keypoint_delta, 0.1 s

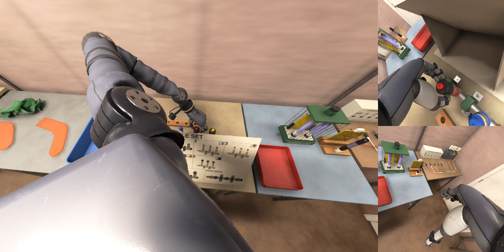R 550 196 -130, 0 100 0, 83 0 55, 96, tips 15 -12 123, 21 106 124, 4 106 125, -13 107 122, -28 104 102. L 43 609 359, 0 100 0, -89 0 46, 37, tips 15 -21 124, 24 -73 125, 6 -73 125, -10 -40 66, -22 -39 60. Base. Head 57 58. Camera 734, 0 85 53, 100 0 0

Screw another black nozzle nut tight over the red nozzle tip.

R500500500t500500500 L500500499501501501501500502t500500500m500500500r500500500l500500500 B500500500
